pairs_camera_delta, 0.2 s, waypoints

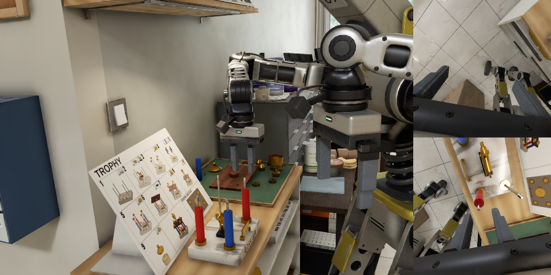R 101 82 1024, 6 97 25, -89 -6 45, 34. L 210 73 579, 6 97 25, -18 -24 96, 110. Base. Camera 535, -6 -97 -25

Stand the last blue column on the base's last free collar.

R: position x=-28 y=-17 z=+76 rotation rx=+0.2 ry=+0.1 rz=-0.1 | L: position x=+0 y=-1 z=+1 | base forward=+0 left=+0 turn_left=+0.0
